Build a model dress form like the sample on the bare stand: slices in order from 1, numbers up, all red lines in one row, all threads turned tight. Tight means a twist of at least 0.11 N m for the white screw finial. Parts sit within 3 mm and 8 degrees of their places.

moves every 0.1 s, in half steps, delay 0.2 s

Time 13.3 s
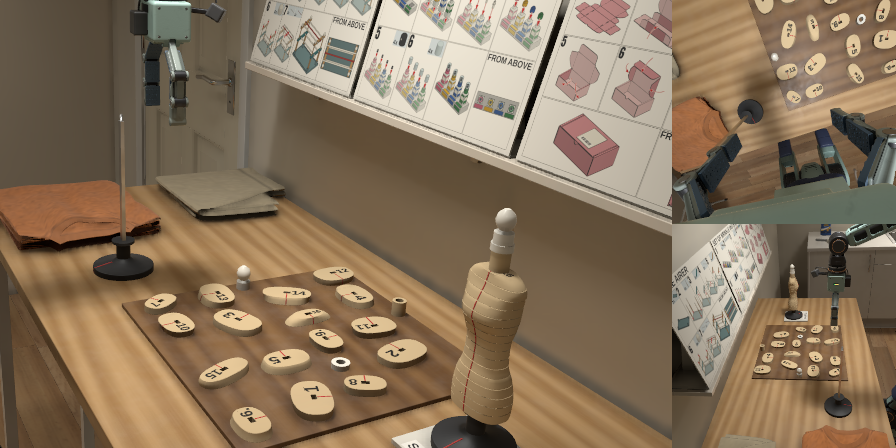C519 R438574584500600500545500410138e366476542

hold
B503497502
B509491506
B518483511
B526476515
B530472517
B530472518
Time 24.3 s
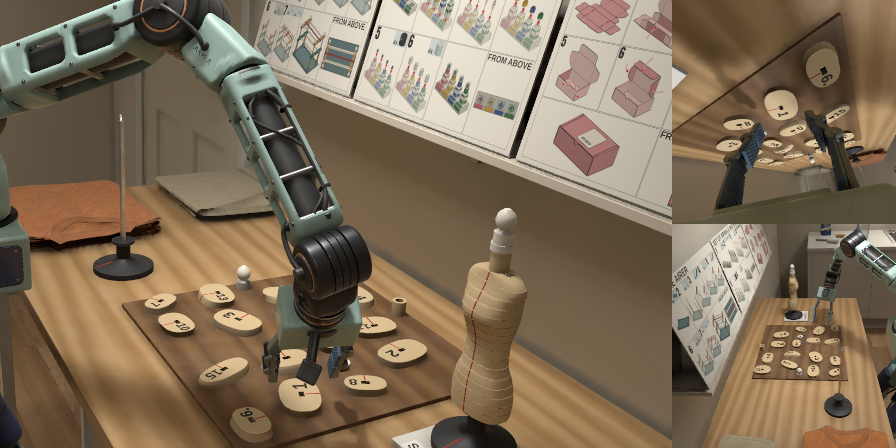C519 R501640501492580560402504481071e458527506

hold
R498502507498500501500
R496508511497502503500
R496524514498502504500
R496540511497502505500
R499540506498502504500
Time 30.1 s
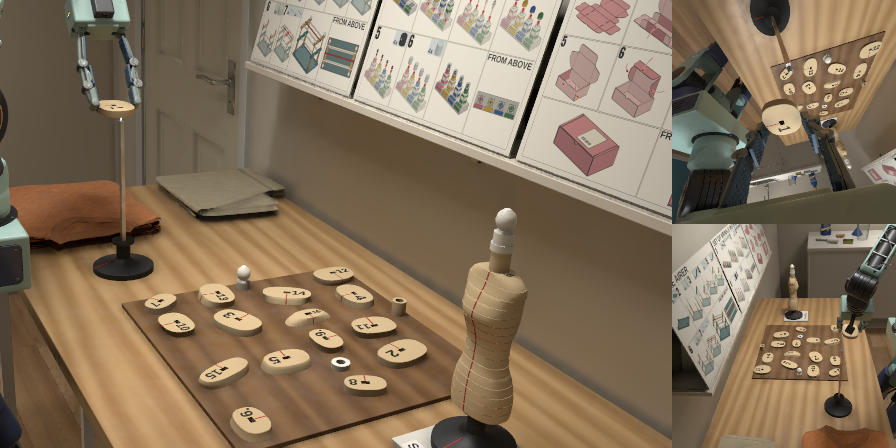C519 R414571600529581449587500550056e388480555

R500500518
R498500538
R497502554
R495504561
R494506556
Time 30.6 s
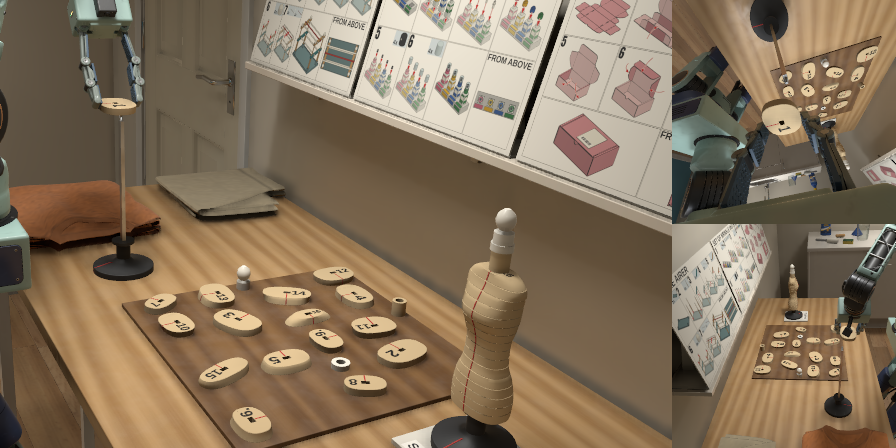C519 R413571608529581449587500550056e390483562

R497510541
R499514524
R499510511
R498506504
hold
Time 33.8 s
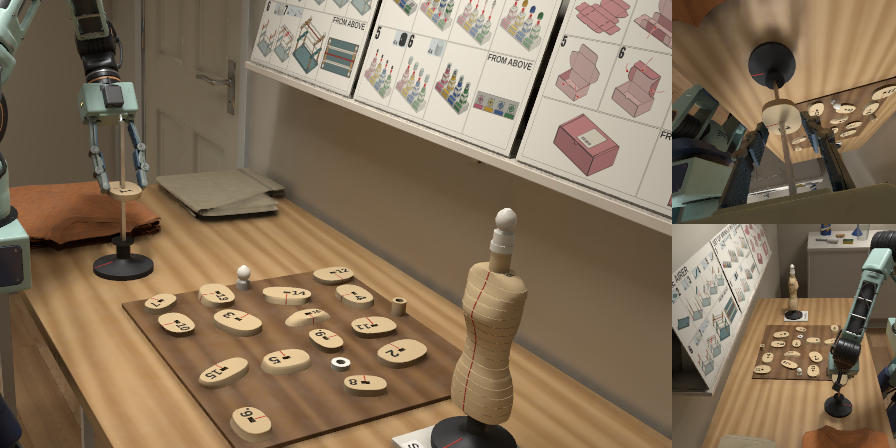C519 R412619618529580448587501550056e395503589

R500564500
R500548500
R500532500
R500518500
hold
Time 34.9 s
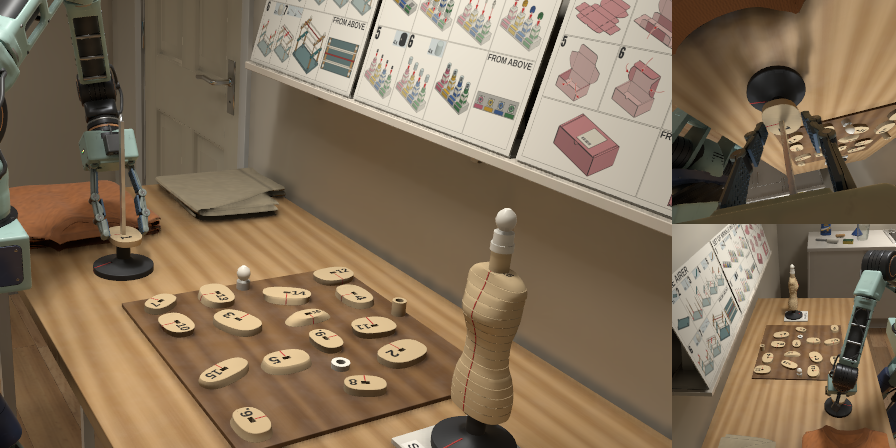C519 R412636618529581449586501550070e396512596

hold
R498494504
R495482507
R490454513502502499500
R488424520502506499500
R488398517501514502500
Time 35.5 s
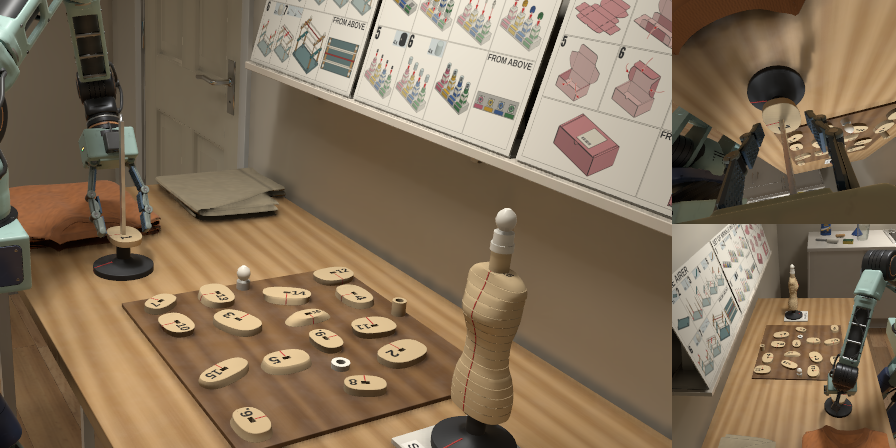C519 R412633619529581449587501550072e395510595

R490384510501522502500
R496380498501532502500
R500382484501542502500
R512390470501554502500
R520402458501560502500
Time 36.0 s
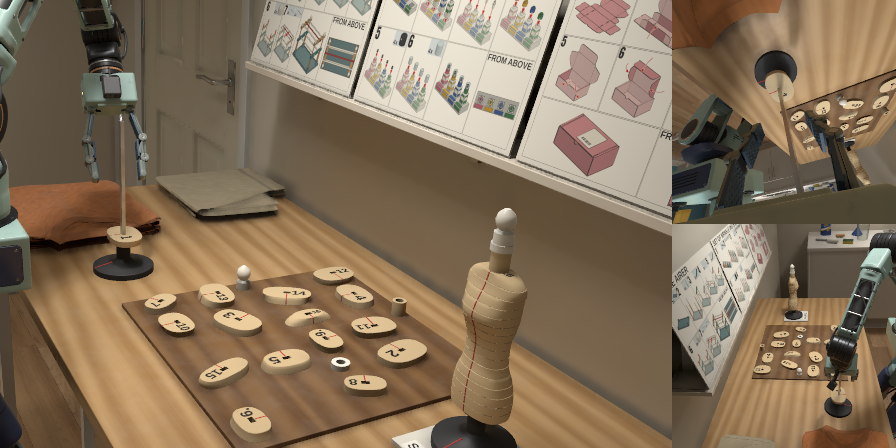C519 R409604621518582446595500532072e395498583

R528416446501566502500
R532432441501568502500
R537448438500570500500
R540460439502570499500
R545470438502570499500
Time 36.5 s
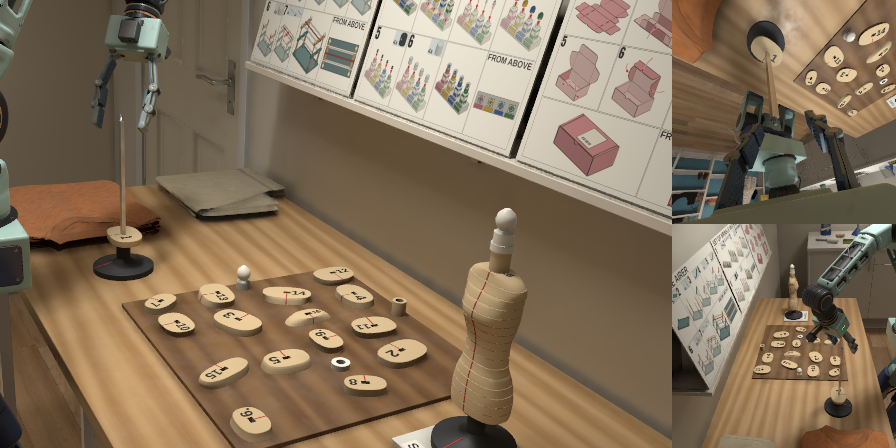C519 R416580608485584448596501474072e400487566

R548476435500570500500
R552486437500570500500
R553494439500570500500
R554502440500568500500
R557506440499568498500
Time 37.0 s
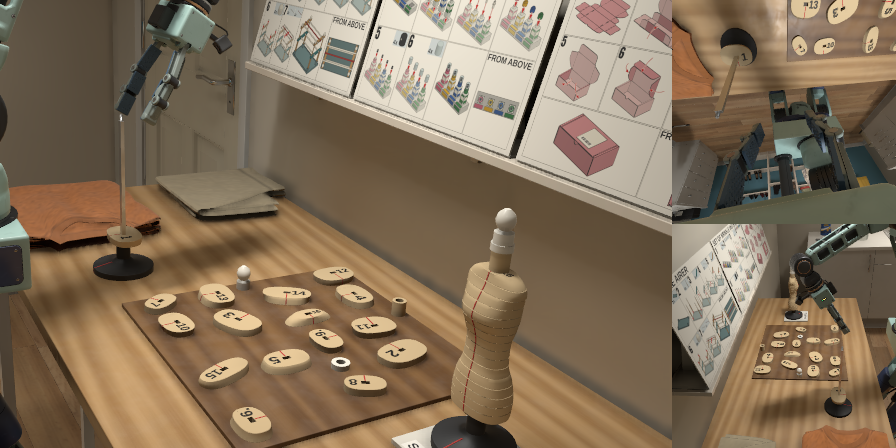C519 R429574591457585470559501419072e403482551

R561512442499568498500
R563518444499568498500
R567522446500568500500
R568526447500568500500
R569532449499568498500
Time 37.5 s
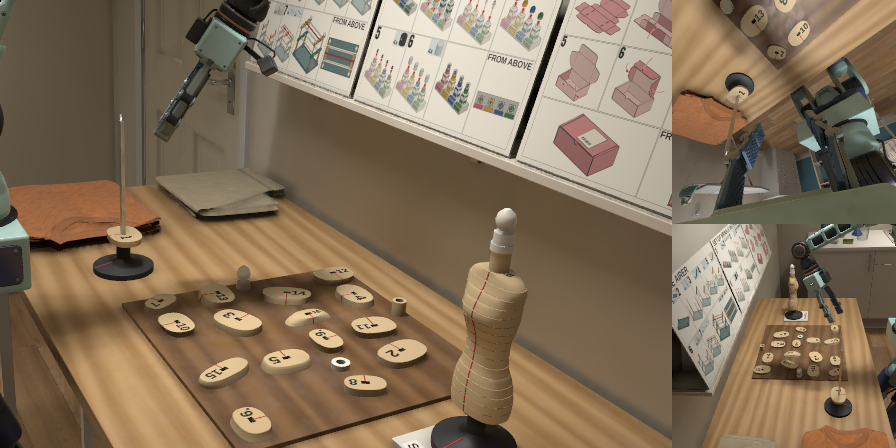C519 R445577575447585502496500400072e408481543

R570536450499568498500
R574538452500566500500
R577542455500566500500
R580546458500568500500
R580548458500568500500
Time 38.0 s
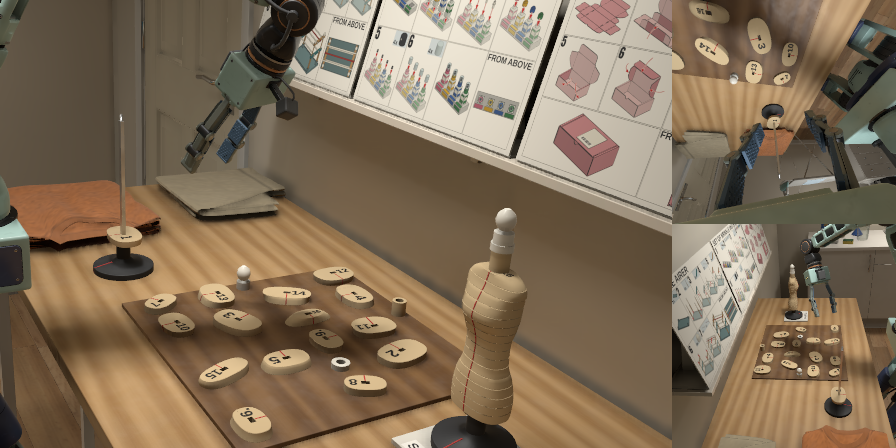C519 R465586561458584534437500423072e418484538

R581550463502564499500e540522496
R583554466502564499500
R586558469502564499500
R588560469502564499500
R589562473500564497500
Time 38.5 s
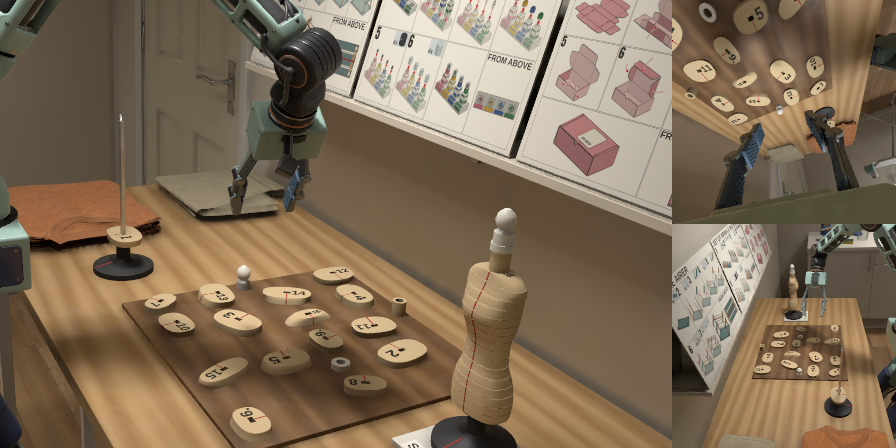C519 R487600550485584553403499475072e430491536

R590562478500562497500
R590566481503560497500
R593568484502560496500
R591568488502556496500
R588566490502552496500
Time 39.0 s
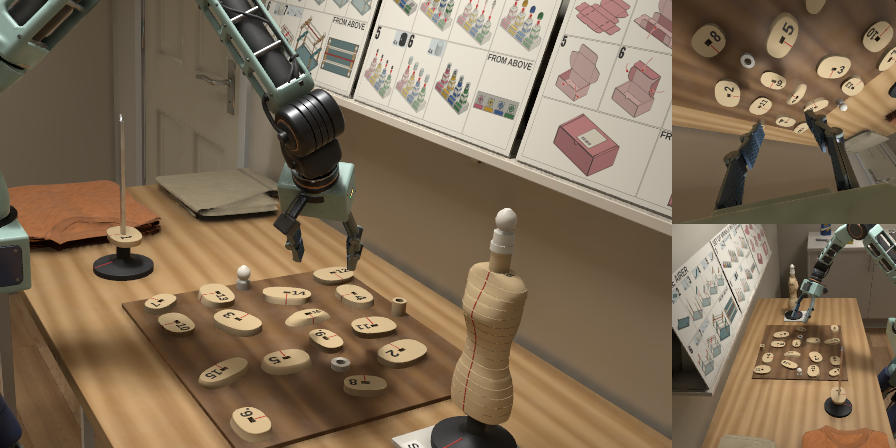C519 R511618542517582554406498533072e443502535

R579560495502544496500
R566552498500534497500
R550540501499522496500
R535528502499514496500e517526512
R519514505
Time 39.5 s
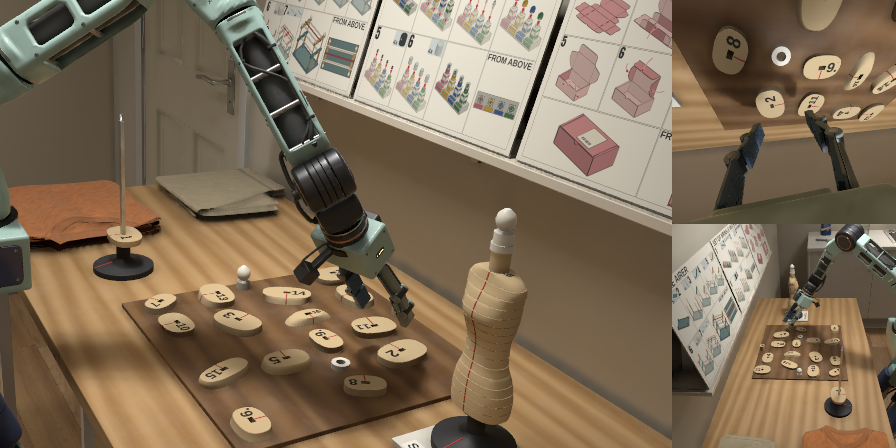C519 R532635539539581543427499568072e452513536

R509506505
hold
R501500502500500500500
hold
hold
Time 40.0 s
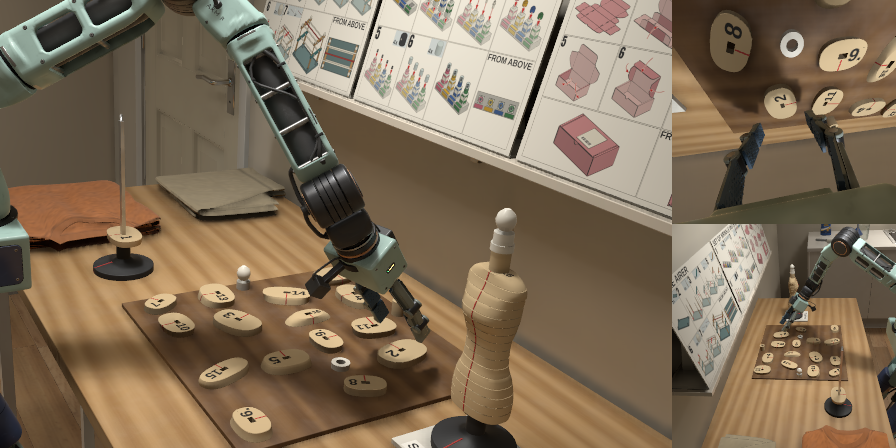C519 R536638539542581541430500571072e454516537

R503502503
R506506508
R509520511
R509532511
R506540508
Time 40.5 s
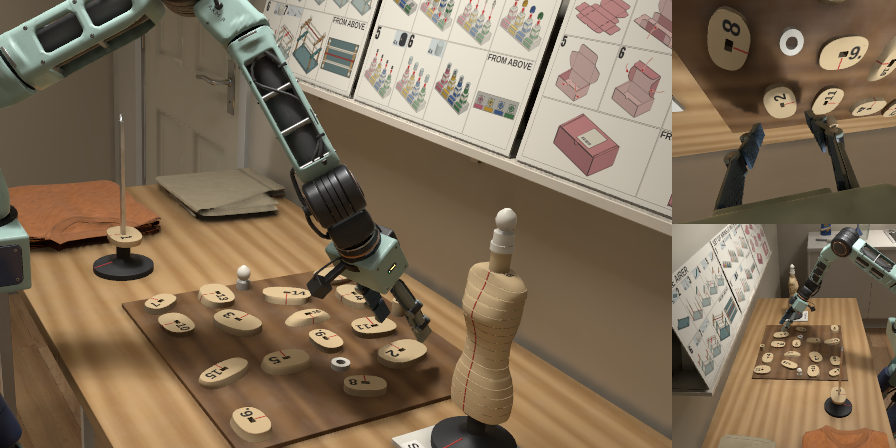C519 R537639540542581541430500571072e455518538

R504538505
R500530500
R500522500
R500512500
R500506500
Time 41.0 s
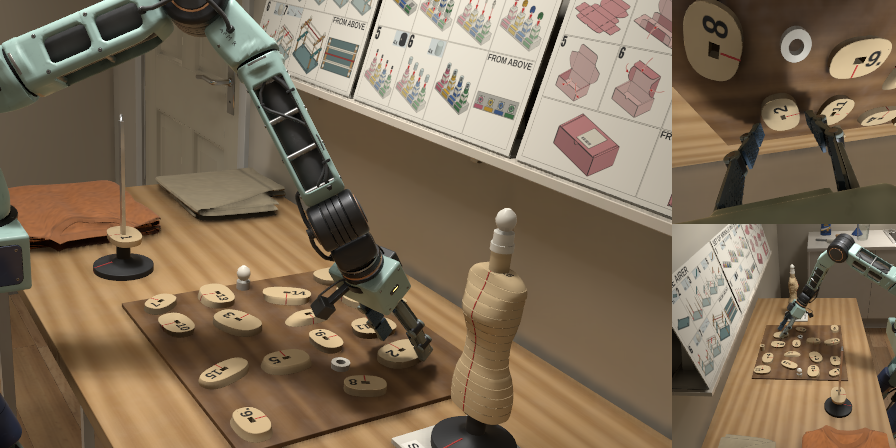C519 R538648541541581541430500571072e458524537

hold
hold
R498500501500500500481
hold
hold
hold
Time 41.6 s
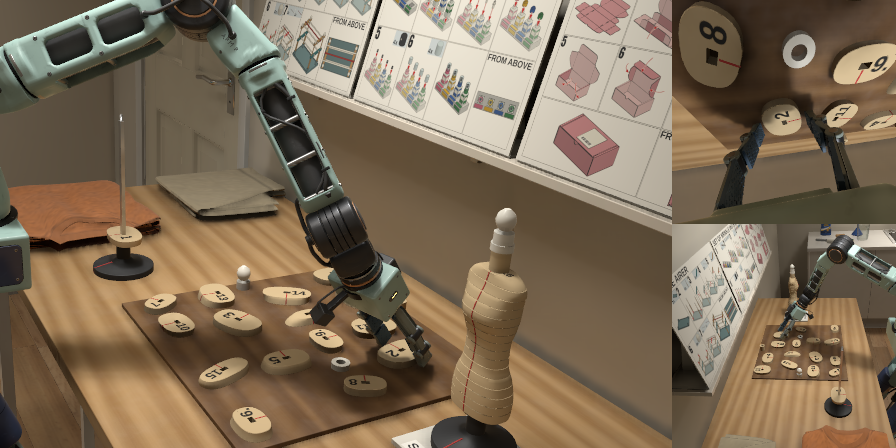C519 R538649542542581541430500571069e459524537

hold
hold
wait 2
Re500506513
Re501514533
Re501520543
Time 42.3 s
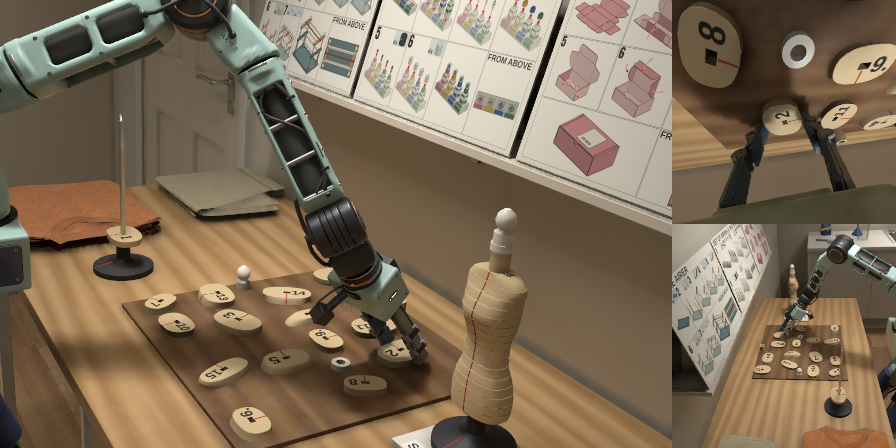C519 R538649542542581541430500571057e459525538

Re500522544
Re500526544
R500494500
R501486502
R493464504500498500500e486476509
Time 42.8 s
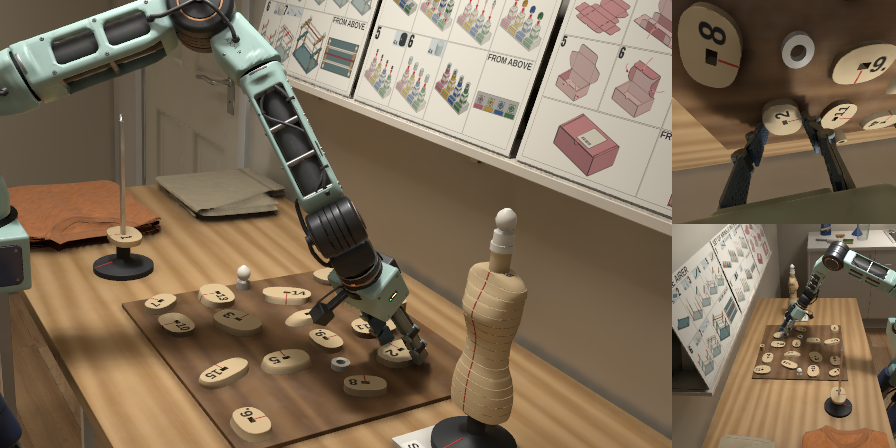C519 R538649542541581541430500571057e459529548

R479440509500492500500e475456510
R458418519500486500500e459434510
R437410531501480502500e446422510
R424412536501476502500e439422508
R416420540501472502500
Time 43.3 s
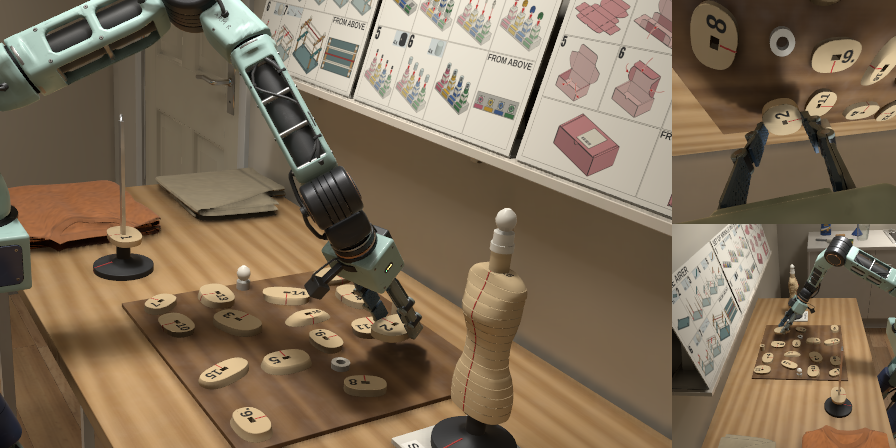C519 R532634545539581544425500566057e450515551

R410422545501470502500
R407426545500470503500
R406430546500468503500
R404430547501468502500
R404432547501468502500e420444488
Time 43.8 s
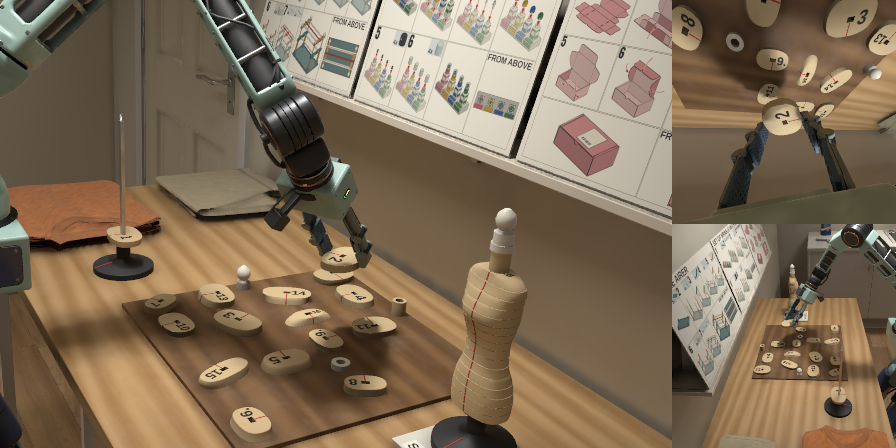C519 R508612556527581552411500545057e430495551

R403434548501468502500
R404436550500468503500
R401436550500466503500
R401438550500466503500
R401440550501468502500
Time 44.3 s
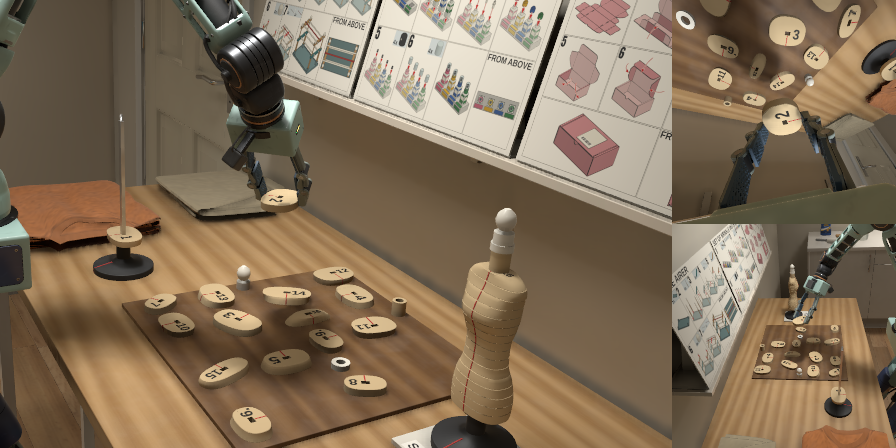C519 R482594570511581558402500518057e406481544

R400442551501468502500
R401444553500466500500
R401448555498466501500
R398452558500466503500
R396458559501466502500
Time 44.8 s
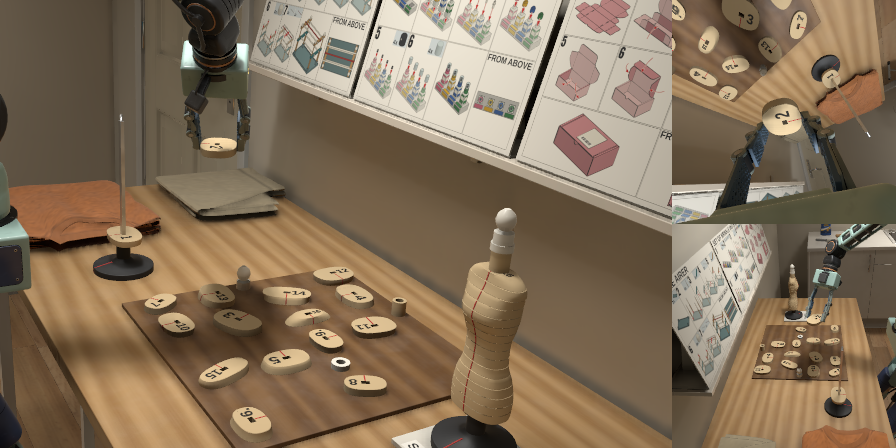C519 R456578584494581558401501488057e386475525

R396466562501468502500
R399478567501470502500
R405492570501472502500
R418506567501478502500
R434518559501484502500
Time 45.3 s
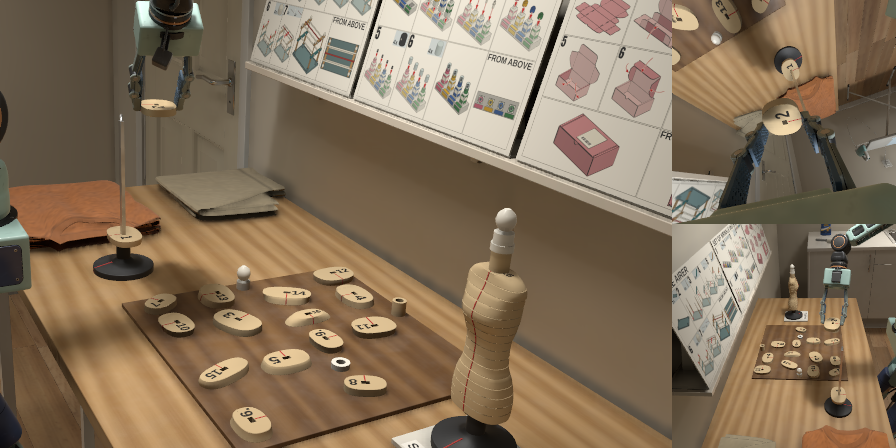C519 R428569602477581553409500460057e380475517

R455522547501490502500
R475520533
R488514520
R495506509502500499500
hold
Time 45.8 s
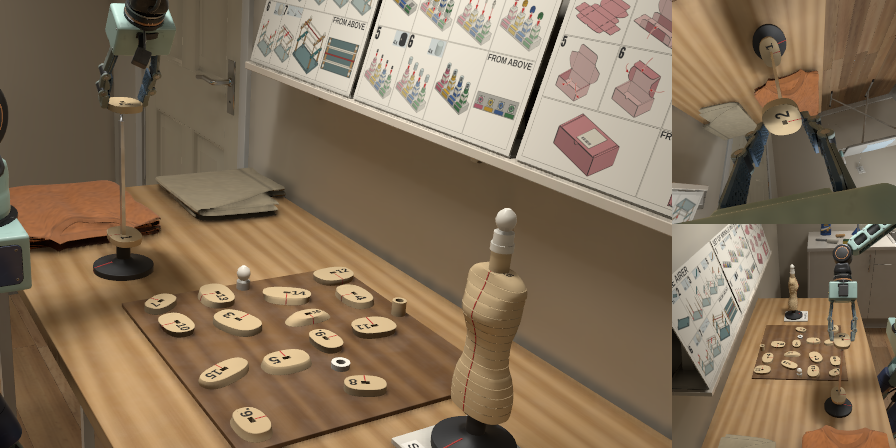C519 R415574615470581550413499450057e382475523

hold
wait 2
R501502502
R501506502
R500510500
R500512500
